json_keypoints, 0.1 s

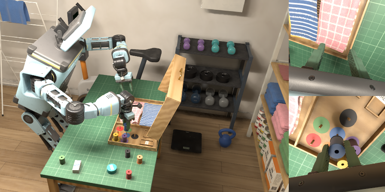R 560 -224 91, 0 1 -100, 70 -71 -1, 31. L 501 71 155, 25 1 -97, -97 0 -25, 50. Base. Camera 850 -1573 1280, -11 81 -57, 98 17 4
{"right": {"points": [560.0, -225.7, 210.5, 542.1, -205.9, 90.8, 578.0, -242.1, 90.3]}, "left": {"points": [470.5, 70.8, 270.8, 466.8, 71.4, 145.9, 534.6, 71.6, 163.5]}, "base": [0.0, 0.0, 0.000]}

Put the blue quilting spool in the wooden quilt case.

{"right": {"points": [560.0, -225.7, 205.5, 543.1, -206.9, 85.7, 577.0, -241.1, 85.3]}, "left": {"points": [470.4, 71.0, 271.0, 466.7, 71.6, 146.0, 534.5, 71.8, 163.6]}, "base": [0.0, -0.1, 0.000]}
